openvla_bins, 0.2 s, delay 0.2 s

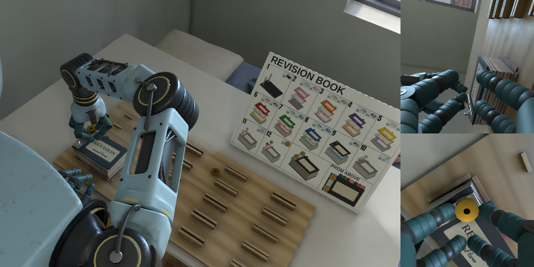R -294 -1 1020, -9 64 77, 89 -30 35, 22, tips 19 -19 131, 19 19 131, -19 8 128, -19 -9 128. L -285 114 905, 51 -56 65, 1 76 64, 17, tips 19 17 131, 19 -16 131, -19 -16 131, -19 16 131. Base. Camera 897, 9 -64 -77

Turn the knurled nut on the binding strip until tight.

128 128 128 128 127 127 67 128 128 128 128 127 128 128 129 128 128 127 128 128 128 128 128 128 128 39 128 128 128 128 128 128 128 128 128 128 128 128 128 128 128
